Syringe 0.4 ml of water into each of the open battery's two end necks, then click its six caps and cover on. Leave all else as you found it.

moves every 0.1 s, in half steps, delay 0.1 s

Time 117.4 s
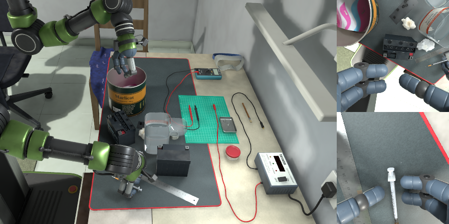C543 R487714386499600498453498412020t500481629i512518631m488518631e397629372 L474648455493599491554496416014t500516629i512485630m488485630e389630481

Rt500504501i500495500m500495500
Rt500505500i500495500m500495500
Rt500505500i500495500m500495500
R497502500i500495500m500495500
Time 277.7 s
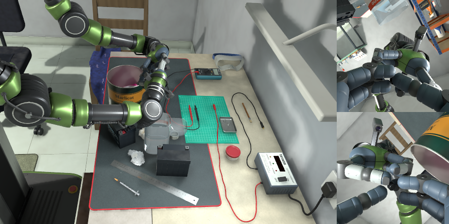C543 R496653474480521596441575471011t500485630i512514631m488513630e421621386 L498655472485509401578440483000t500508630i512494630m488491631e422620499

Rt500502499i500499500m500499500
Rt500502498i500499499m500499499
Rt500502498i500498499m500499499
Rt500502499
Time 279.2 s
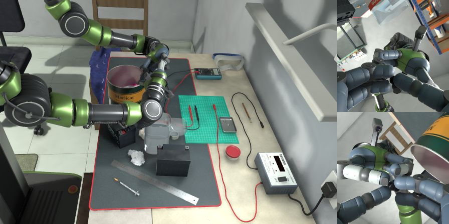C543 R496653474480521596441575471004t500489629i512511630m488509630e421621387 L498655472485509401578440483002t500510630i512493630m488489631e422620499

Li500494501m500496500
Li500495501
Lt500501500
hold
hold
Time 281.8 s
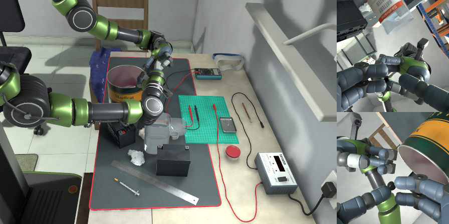C543 R491656473473534590449575457004t500489629i512511630m488509630e420621386 L501659477480523405574440470014t500516630i512485630m488485631e428616503

R458536485461474480500 L504532485541518482500
R461536482461476480500 L504534485541518482500
R464536480461478480500 L506534483540520481500
R466536477461480480500 L506534483540520478500
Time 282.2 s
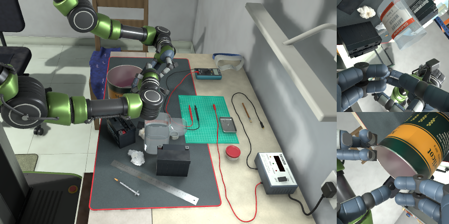C543 R485662470467554577465569437004t500489629i512511630m488509630e418622386 L502665474474546415565443449014t500516630i512485630m488485631e430616501

R468538475459480478500 L506534483540522478500
R471536473458482480500 L504534485539522477500
R472534471458484480500 L503534483537522478500
R476532467458486480500 L503534483536522477500
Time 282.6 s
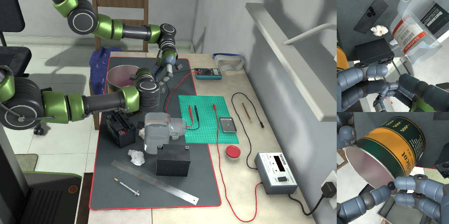C543 R480669466467573560480557420004t500489629i512511630m488509630e415623386 L503671471471566431551449431014t500516630i512485630m488485631e430616497

R478532466458488477500 L503534483536522477500
R481530463458490477500 L503534483536522477500
R482528462457492475500 L503534483536522477500
R484526460457494475500 L503534483536522474500
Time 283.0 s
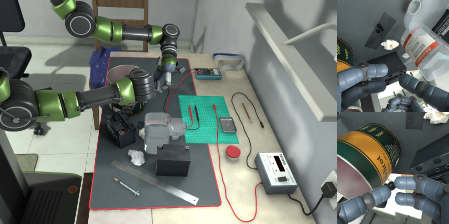C543 R477674460473588539492539408004t500489629i512511630m488509630e411624385 L504677469473582449536459416014t500516630i512485630m488485631e430617493

R486524460457496475500 L502534484534524472500
R489522457457498475500 L502534484533524474500
R489520457457500475500 L502534484533524474500
R492518457458502474500 L503534483533524474500
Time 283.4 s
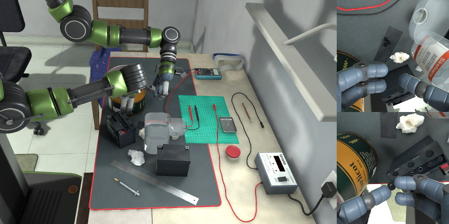C543 R475679452485597517498517401004t500489629i512511630m488509630e406626385 L505683467480593469520473406014t500516630i512485630m488485631e427619489

R492518460462504475500i500499500 L502536484533524474500
R495526466469504480500 L502536484532526472500
R495538474478502485500 L500542486530526474500
R499550484486502491500 L500560489524520479500
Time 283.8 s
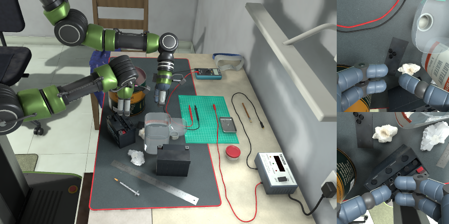C543 R475682445498600496498496400004t500489629i512511630m488509630e402627384 L506689464491599488504489401014t500516630i512485630m488485631e424621484

R499552493 L500576492517514486500
R499538499 L499580496
L499568499
L499544501
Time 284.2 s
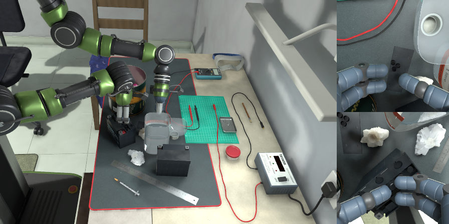C543 R475689443501600490497490401004t500489629i512511631m488509630e400628384 L506699463499600500494500400014t500516630i512485630m488485631e423621482

hold
hold
hold
Ri500498499
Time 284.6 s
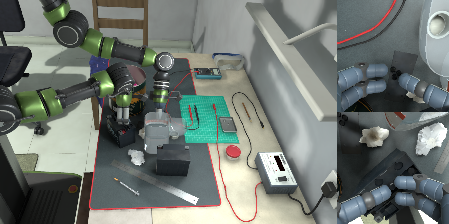C543 R475690443501599490497490401004t500489629i512511631m488509630e400628384 L507705463500600500494500400014t500516630i512485630m488485631e425621481

hold
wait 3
R500500503
hold
hold
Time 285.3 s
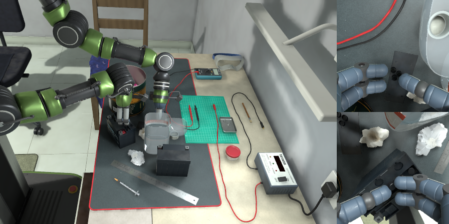C543 R475690443501599490497490401004t500489629i512511630m488509630e400628384 L507705463500600500494500400014t500516630i512485630m488485631e425621482

hold
R499506504501500501500 L496510501500496500500
R499512504503500503500 L493520501499494499500
R499516504 L493530501499492499500
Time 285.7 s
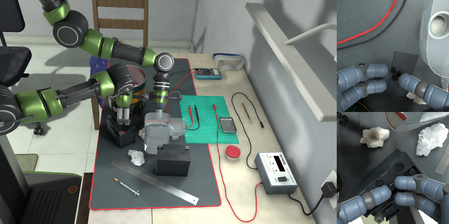C543 R475691443501600490497490401004t500489629i512511630m488509630e401628384 L507706463500600500495500400014t500516630i512485630m488485631e425621482

R499512504 L494530503499490499500
R497508503501500501500 L494528503
L496522501
hold
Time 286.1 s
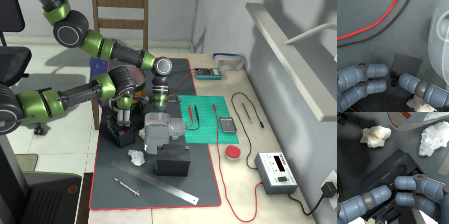C543 R475693443500600492497492400004t500489629i512511630m488509630e401627384 L506710463500600500499500400014t500516630i512485630m488485631e425620482

hold
hold
hold
Ri500499500 L497502503
L497504503
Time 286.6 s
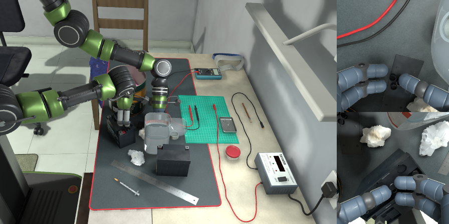C543 R475693443500600492497492400004t500489629i512511630m488509630e401627384 L506712463500600500500500400014t500516630i512485630m488485631e426620482

Rt500499500i500501500m500501500 L497506503
Rt500497500i500502500m500503500 L497506503
Rt500496500i500504500m500504500 L497506503
hold
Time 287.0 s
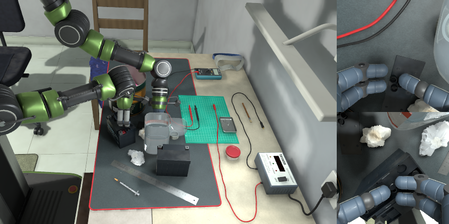C543 R475693443500600492497492400007t500488629i512512631m488511630e401627384 L506713463500600500499500400014t500516630i512485630m488485631e426620482

R499500504499500501500i500502500
R500500506496500504500m500502501
R500500506494502508500
R500500506494502508500
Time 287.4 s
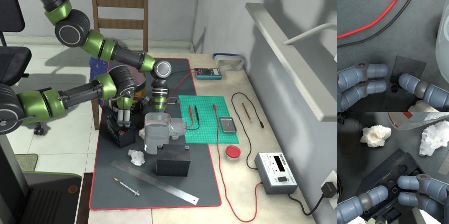C543 R475693444498600491497491400012t500485629i512514631m488514630e402627384 L506713463500600500500500400014t500516630i512485630m488485631e427620482

R500500506496502507500t500499500
hold
hold
hold
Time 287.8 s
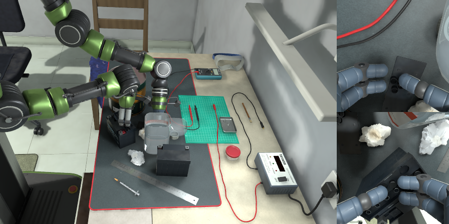C543 R475693444495599489496488401013t500485629i512514631m488514631e405626386 L506713463500600500500500400014t500516630i512485630m488485631e427620482

hold
R497500500
Rt500504501i500496500m500496500 L499498501
Ri500495500m500495500
Rt500505500i500495500m500495500
Rt500505500i500495500m500495500
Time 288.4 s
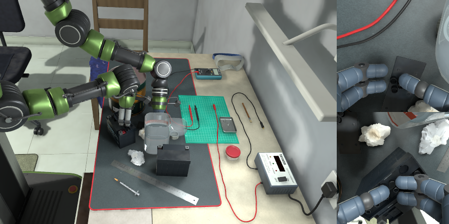C543 R475693444495599489496488401006t500488630i512511631m488511631e405626386 L506713463500600500500500400014t500516630i512485630m488485631e427620482

Rt500505500i500495500m500495500
Rt500505500i500497500m500495500
Rt500501498i500498498m500500499
Rm500501499
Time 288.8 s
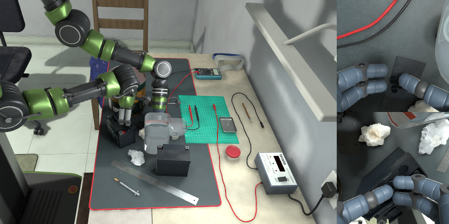C543 R475693444495599489496488401000t500492630i512509632m488506631e405626386 L506713463500600500500500400014t500516630i512485630m488485631e427620482

Rt500500498
Rt500502500i500496499m500499500
Ri500497499
hold
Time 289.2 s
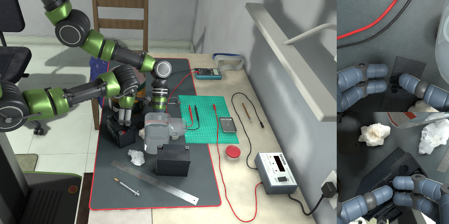C543 R475693444495599489496488401000t500491629i512509631m488506630e405626386 L506713463500600500500500400014t500516630i512485630m488485631e427620482

hold
hold
R496496501
R494492500497498500500
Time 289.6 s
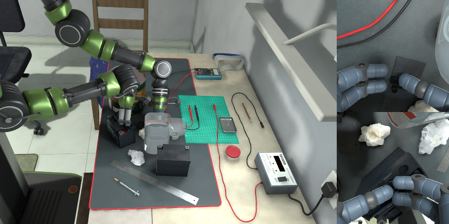C543 R475693444495599489496488401000t500492630i512509631m488505630e405626386 L506713463500600500500500400014t500516630i512485630m488485631e427620482

R489492497
R483494497
R480498497500500500500
R480500497
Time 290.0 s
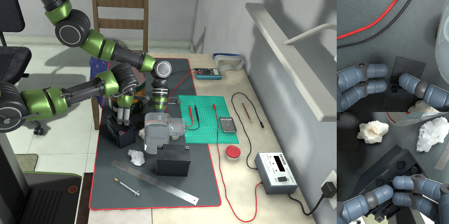C543 R474692443495599487497487401000t500492630i512508631m488505630e404627386 L506713463500600500500500400014t500516630i512485630m488485631e427620482

R483502497
R489506497
hold
hold
